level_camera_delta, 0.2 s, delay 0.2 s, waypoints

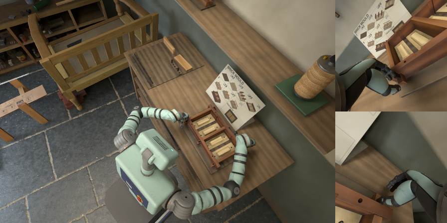R 541 1291 469, 0 100 0, 98 0 22, 22, tips 13 22 105, 18 57 106, 3 57 105. L 120 1290 660, 0 100 0, -74 0 -67, 22, tips 13 -22 105, 17 -57 105, 3 -57 105. Base. Camera 1388, 0 87 50, 100 0 0

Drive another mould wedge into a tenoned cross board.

R495490500499500501506t500494500i500504500m500504500 L505490500500500499505t500504500i501496501m500496500 B500499500
